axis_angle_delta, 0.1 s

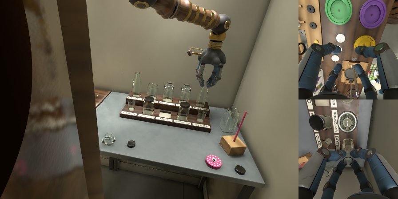R 724 -453 190, 0 0 -100, 61 -79 0, 23, tips 0 -21 179, 21 0 179, 0 21 179, -22 0 178. L 574 355 167, 0 0 -100, -71 -71 0, 59, tips 0 39 179, 40 0 179, 0 -39 179, -39 0 179. Base. Camera -99 -190 493, 88 3 -47, 7 -99 7

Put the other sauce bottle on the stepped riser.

right position: 0.0 0.0 0.0; gripper: 0.9; thumb: 0.0 0.1 0.0; index: -0.2 0.0 -0.1; middle: 0.0 -0.2 -0.1; ring: 0.1 0.0 -0.1
left position: 0.0 0.0 0.0; thumb: 0.0 0.0 0.0; index: 0.0 0.0 0.0; middle: 0.0 0.0 0.0; ring: 0.0 0.0 0.0
base: 0.0 0.0 0.0
